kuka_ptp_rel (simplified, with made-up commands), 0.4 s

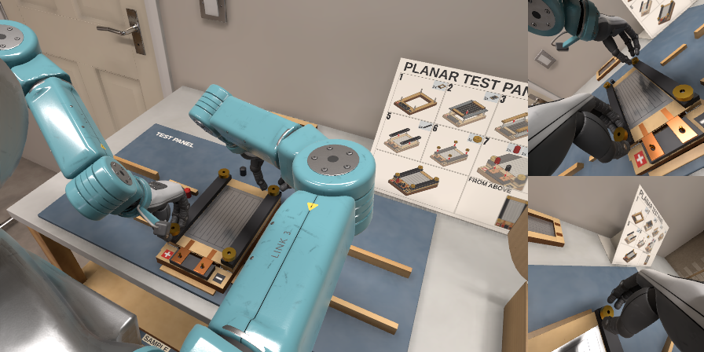R joints 101 5 -98 76 63 -104 123, 574 -66 83, 0 0 -100, 58 -82 0, 23, tips 15 27 124, 25 65 126, 7 66 125. L joints 111 17 -110 134 58 -93 129, 389 54 68, 0 0 -100, -99 -15 0, 22, tips 15 -27 124, 23 -64 125, 6 -63 125. Torso joints 267. Base. Camera 64 -313 614, 66 35 -67, 47 -88 0

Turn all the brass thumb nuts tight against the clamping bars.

R: PTP_REL {A1 2.03, A2 15.01, A3 -1.99, A4 18.52, A5 -7.17, A6 24.17, A7 -31.04}
R: GRIP(32.0)
R: SET_thumb({thumb_x -0.1, thumb_y -2.5, thumb_z 0.0})
R: SET_index({index_x -1.0, index_y 4.7, index_z -1.0})
R: SET_middle({middle_x 0.0, middle_y 3.2, middle_z -0.1})
L: PTP_REL {A1 3.74, A2 12.95, A3 -6.17, A4 3.77, A5 -10.68, A6 26.71, A7 -32.66}
L: GRIP(4.0)
L: SET_thumb({thumb_x 0.9, thumb_y -9.7, thumb_z -1.7})
L: SET_index({index_x 0.1, index_y 3.6, index_z -0.4})
L: SET_middle({middle_x 0.0, middle_y 3.8, middle_z -1.3})
SET_torso({t1 1.2})
